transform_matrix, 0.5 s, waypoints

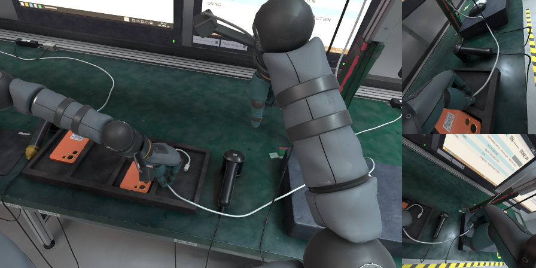R 486 -205 1107, 0 0 -100, 100 0 0, 14, tips 15 27 124, 15 67 125, 6 43 74, -10 40 66, -21 39 60. L 465 -20 818, 0 0 -100, -85 52 0, 0, tips 15 -38 125, 16 -53 126, 7 -45 63, -10 -42 56, -22 -42 51. Camera 70 -272 1409, 69 29 -66, 45 -89 8
right matrix: 0.002 1.000 -0.002 0.486 1.000 -0.002 0.001 -0.205 0.001 -0.002 -1.000 1.107; gripper: 0.014; thumb: 0.015 0.027 0.124; index: 0.015 0.067 0.125; middle: 0.006 0.043 0.074; ring: -0.010 0.040 0.066; little: -0.021 0.039 0.060
left matrix: -0.524 -0.852 0.002 0.465 -0.852 0.524 0.003 -0.020 -0.003 0.000 -1.000 0.818; gripper: 0.000; thumb: 0.015 -0.038 0.125; index: 0.016 -0.053 0.126; middle: 0.007 -0.045 0.063; ring: -0.010 -0.042 0.056; little: -0.022 -0.042 0.051

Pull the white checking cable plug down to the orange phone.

right matrix: 0.001 1.000 -0.002 0.487 1.000 -0.001 0.000 -0.205 0.000 -0.002 -1.000 1.107; ring: -0.010 0.041 0.065; little: -0.021 0.039 0.059
left matrix: -0.524 -0.852 0.002 0.469 -0.852 0.524 0.002 -0.016 -0.003 0.000 -1.000 0.877; thumb: 0.016 -0.054 0.120; index: 0.019 -0.038 0.121; little: -0.021 -0.041 0.051
